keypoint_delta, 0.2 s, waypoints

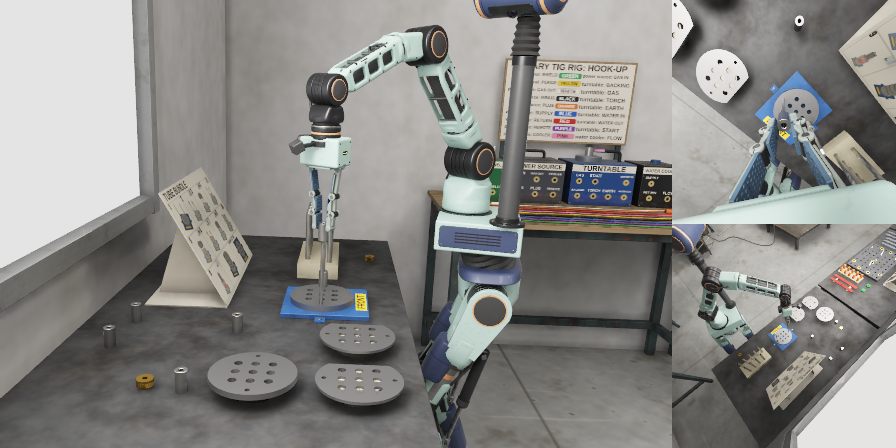R -16 288 1248, 1 100 2, -86 -1 51, 21. Base. Camera 1360, 1 23 97, 100 -4 0

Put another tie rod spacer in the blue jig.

R500530500481500511517500490
